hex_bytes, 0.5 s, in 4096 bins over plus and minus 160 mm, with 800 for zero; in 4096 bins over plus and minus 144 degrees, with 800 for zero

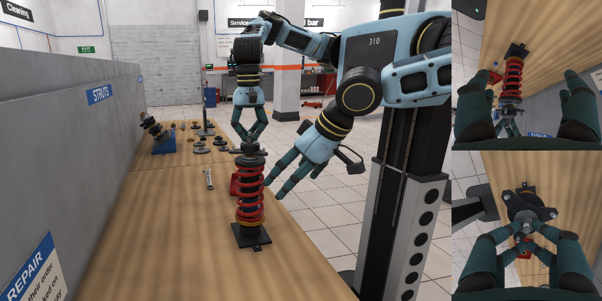R 58 186 700, 0 100 0, -100 0 -7, 13, tips 18 -15 131, 19 15 131, -19 6 127, -19 -6 127. L 138 235 511, -35 86 38, -73 0 -68, 112, tips 19 66 131, 19 -66 131, -19 -66 131, -19 66 131. Base. Camera 1264, -1 31 95, 100 3 0

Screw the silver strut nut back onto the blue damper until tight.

80A7907FE802800981FFF8067E380F7F381A80D80081A80D8007E680D800800800800800800000800800800800800800800800800800800800800800800
